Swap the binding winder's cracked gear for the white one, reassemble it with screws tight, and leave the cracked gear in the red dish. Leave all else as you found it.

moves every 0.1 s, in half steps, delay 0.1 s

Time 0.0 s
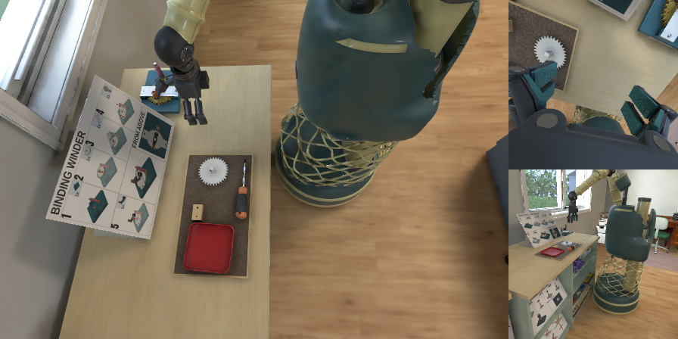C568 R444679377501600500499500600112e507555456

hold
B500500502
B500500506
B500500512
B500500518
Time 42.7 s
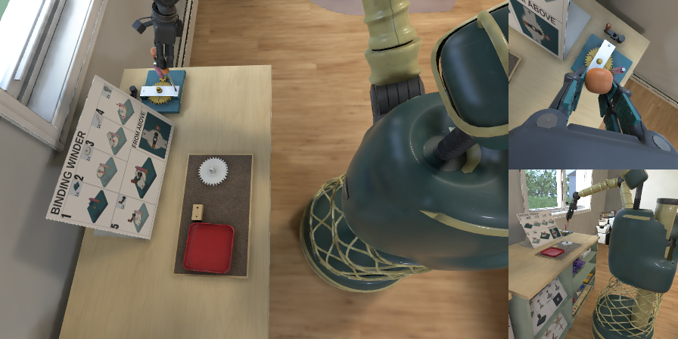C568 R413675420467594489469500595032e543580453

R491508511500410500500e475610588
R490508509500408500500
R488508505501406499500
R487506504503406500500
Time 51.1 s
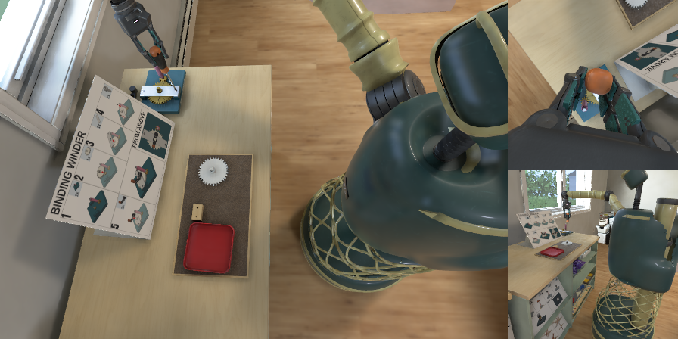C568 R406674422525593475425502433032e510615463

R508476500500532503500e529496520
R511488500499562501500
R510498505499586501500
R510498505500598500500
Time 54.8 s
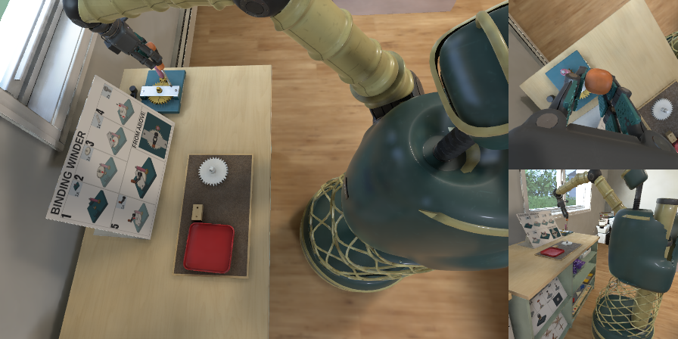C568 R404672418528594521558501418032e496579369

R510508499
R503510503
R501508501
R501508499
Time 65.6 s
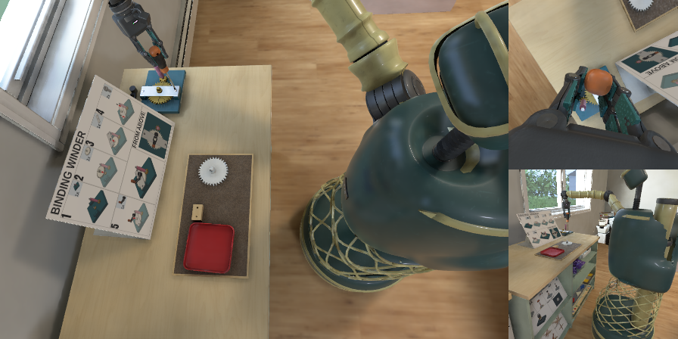C568 R406674422525594476426503432031e510615463

R510494502499572501500
R508496503499592501500
R508496503499600501500e568486535
R509496498500600500500e567482528
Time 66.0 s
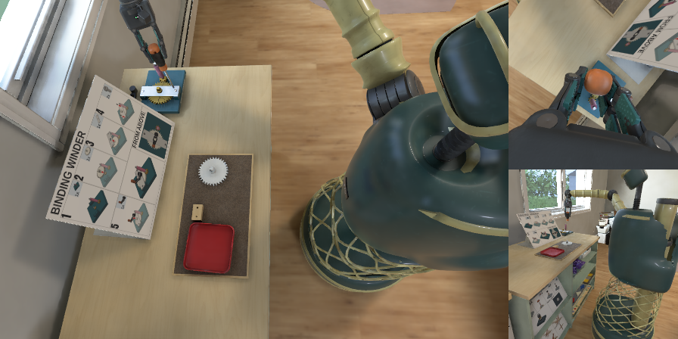C568 R408671423509594468403501476031e520612468

R509498498499598499500e563470515
R509498498499594501500
R507496496500592500500
R506496495500592500500
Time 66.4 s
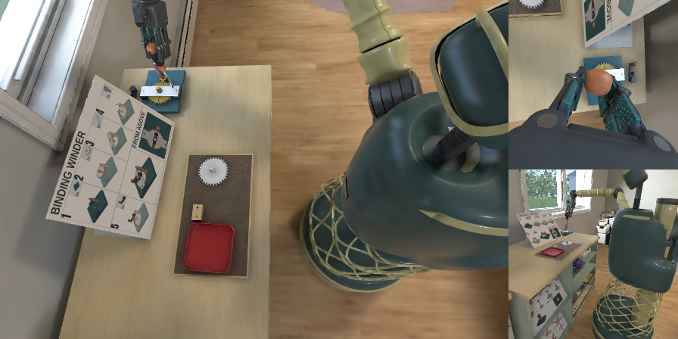C568 R409671422484594470412501548031e534605472

R505498490500592500500e531418445
R505498490500592500500e519408423
R500496492500590500500e505400400
R499496490501586499500
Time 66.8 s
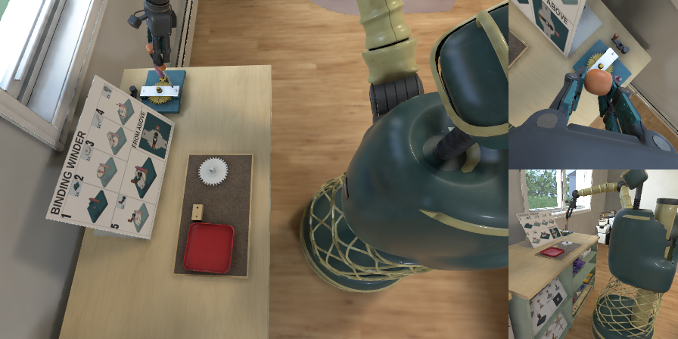C568 R410671421468594486464502593031e541588461

R499498490501584499500
R496498490500584500500e473422359
R495498491500582500500e466440357
R493498493500584500500e455452351
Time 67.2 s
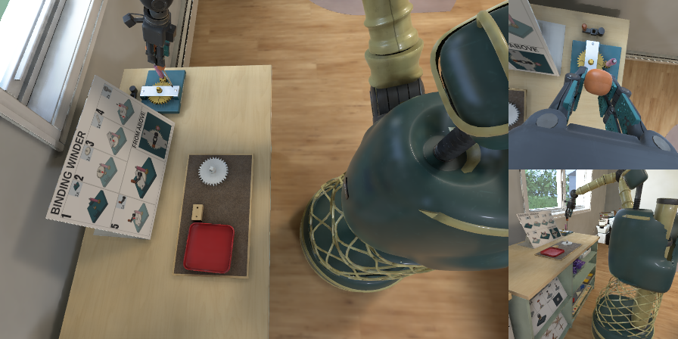C568 R410671419467594508529502596031e538568432

R491498490500588500500e448468349
R489498491501594499500e438484350
R489500494501604499500e427504356
R486500497500610500500e420520369
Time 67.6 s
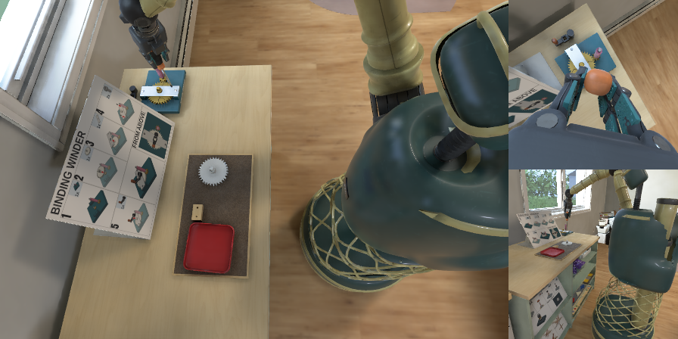C568 R408671418480594527583501556031e527561400

R486500499500610500500e417536392
R486500502500610500500e418546417
R487500504500610500500e420554443
R488500505500598500500e431552466
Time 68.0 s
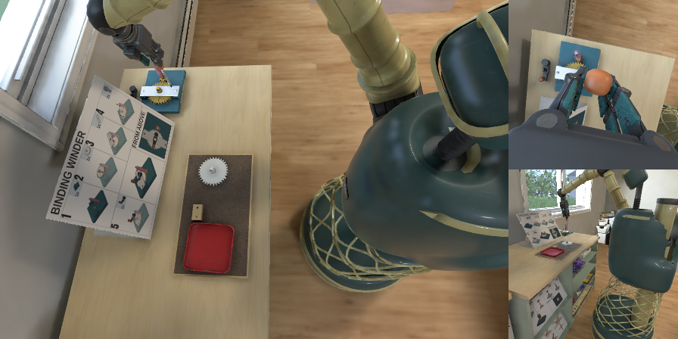C568 R405671418507594532597501475031e510568376

R491500505500580500500e445542485
R496500504500556500500e463530496
R497498503500536500500
R500498503500518500500
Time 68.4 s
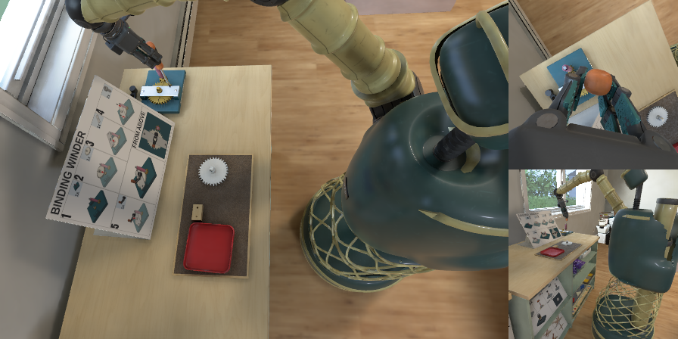C568 R403671418525594522564501424031e498577372

R501500501501506499500
hold
R500500500500500500500
hold
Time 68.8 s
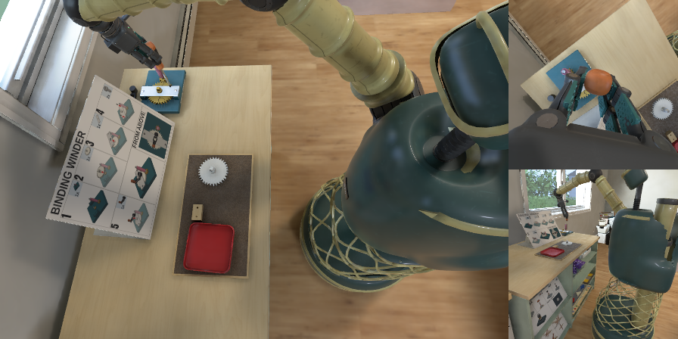C568 R403671419527594521558501418031e496578371

R509500498
R522506491
R523508490
R513506496
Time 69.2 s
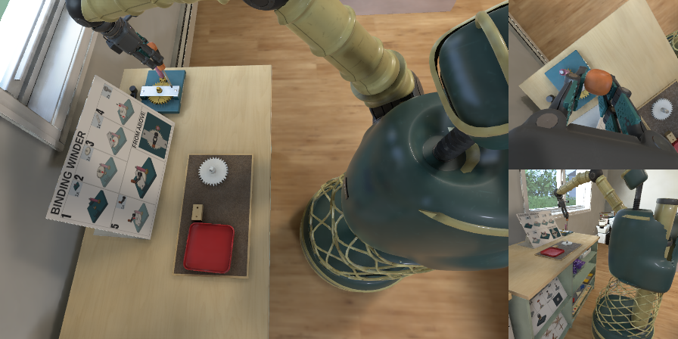C568 R405672418527594520558501418031e498577370

R503508500
R501508501
R503508500
R503510500
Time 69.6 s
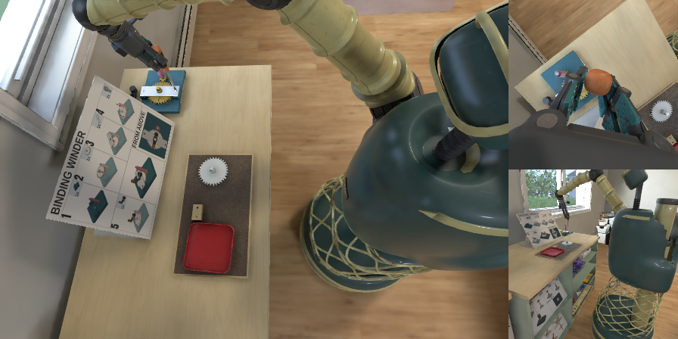C568 R407674418527594520558501418031e498576370

R501510499501484499500
R502508496499458499500e518484508
R505508493500430500500e539468516
R509508492499408499500e557456529
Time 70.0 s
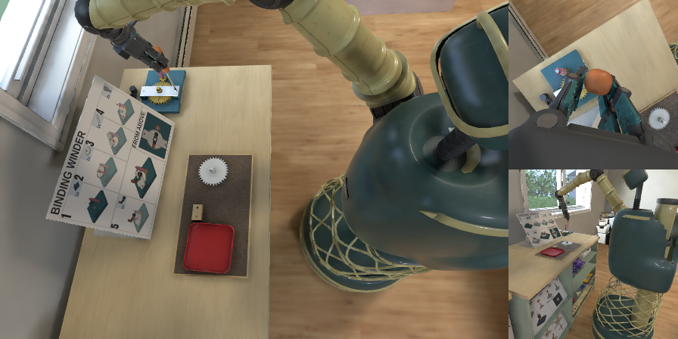C568 R407674418524594525569502428031e500575369

R512510492497394497500e567450547
R513510496497390497500e574452571
R513510499497390497500e575460596
R513510502496390496500e574472622
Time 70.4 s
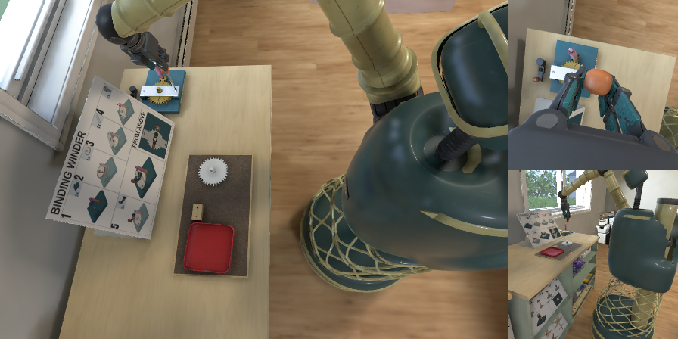C568 R409674416499593536600503495031e515564377

R513510505497394494500e568488641
R511510506497400494500
R508510509497408494500
R505510512499414496500
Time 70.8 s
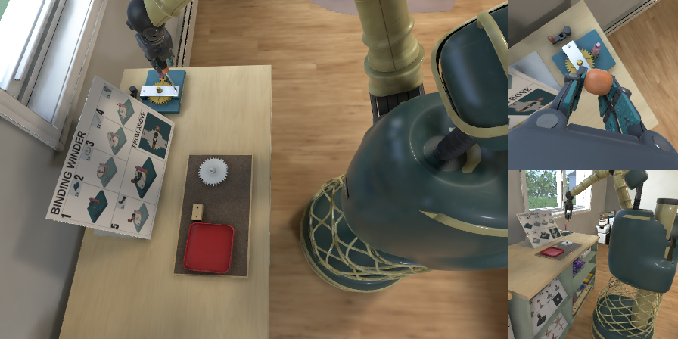C568 R411674417477593528579501562031e531560404

R505510512499418496500e539554663
R504510513497422497500e530572663
R501510513497422497500e522584654
R500510511500420497500e513596641
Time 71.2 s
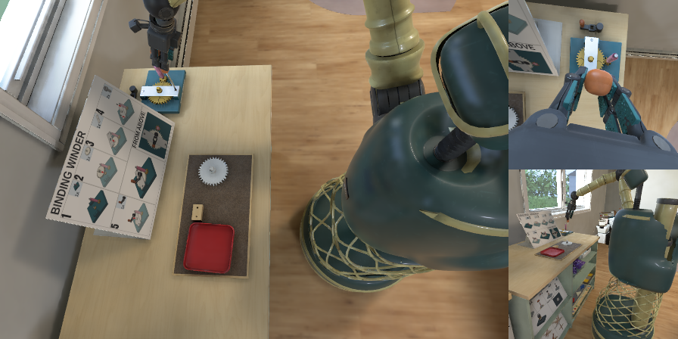C568 R412674419466594506519501598031e540570437

R497510511500416497500
R494510511499412499500
R493508510499410499500
R491508508500408500500e469598567
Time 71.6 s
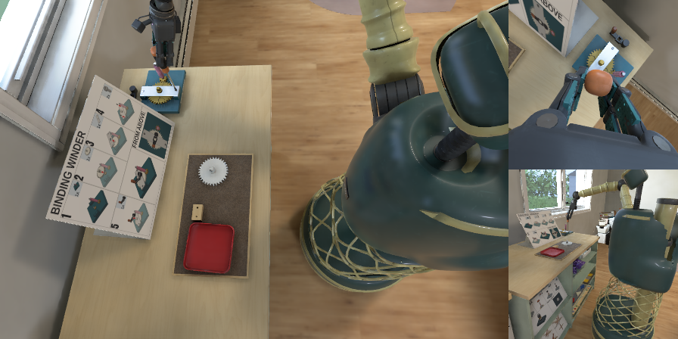C568 R412674421470594485457501590031e542591464

R491508505500406500500e457584545
R491508505500406500500e448566523
R489508502500406500500e440550503
R489508500503404500500e434538487
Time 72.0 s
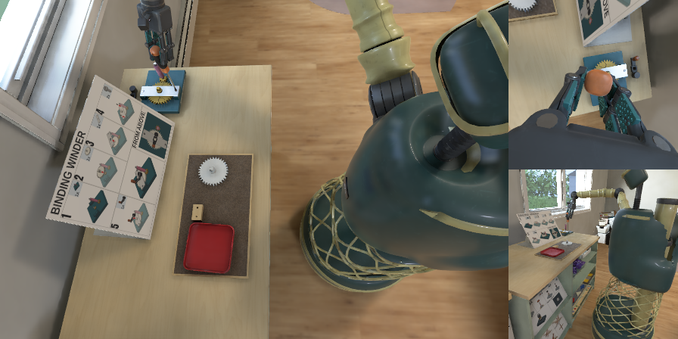C568 R410674423487594468409501541031e533608474

R489506497503400500500
R486506494501398501500
R488506492501396501500
R490506493501410501500
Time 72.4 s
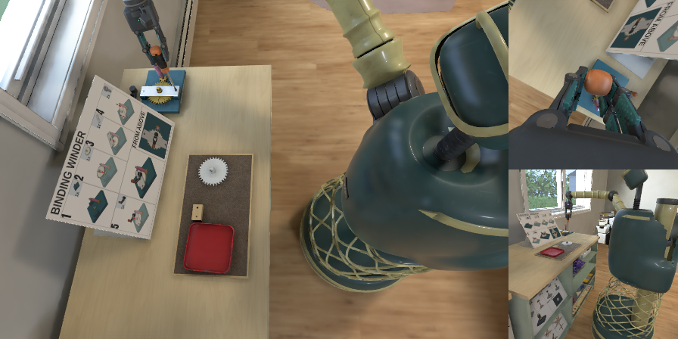C568 R408674423513594468405502468031e518614468

R495506494501448501500
hold
R500506500499498501500
hold
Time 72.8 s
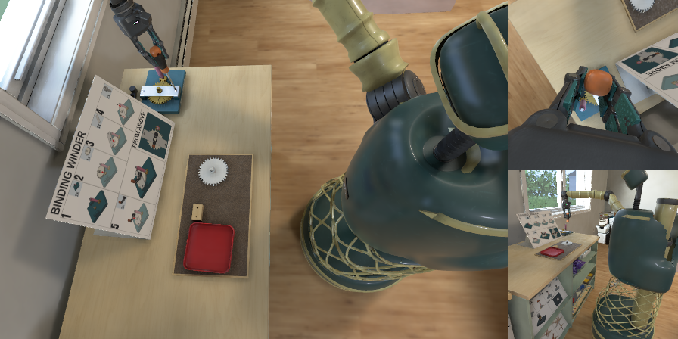C568 R407674422525594477427502432031e510615463

R499502499
R501486499
R501468499499502501500e506496503
R501454501499508501500
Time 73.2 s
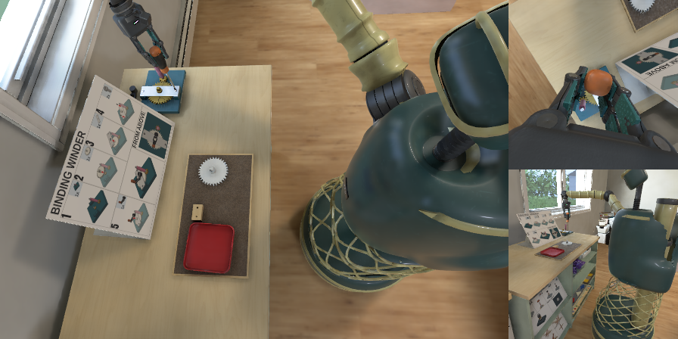C568 R406674422525594476427502431031e510615463

R501458501500518500500
R501476501500536500500
R501492501500556500500
R500498503500572500500
